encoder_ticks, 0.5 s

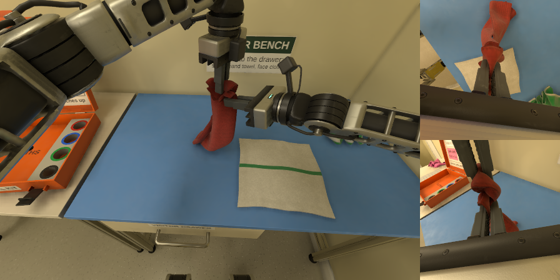R joints 66 57 -79 121 -139 18 -146, 483 -53 1040, 58 77 -27, 80 -60 1, 4. L joints 94 0 -74 61 85 -106 114, 500 -28 1071, 0 0 -100, 80 -59 0, 6. Torso joints 423. Base. Head 0 48. Camera 119 0 1295, 67 0 -74, 0 -100 0
2800,2694,1153,3426,470,2252,390,4,3116,2049,1208,2740,3019,842,3346,6,423,0,0,2048,2048,2594

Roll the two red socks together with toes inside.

2802,2694,1151,3427,472,2251,388,0,3120,2048,1210,2734,3020,838,3343,30,423,0,0,2048,2048,2594
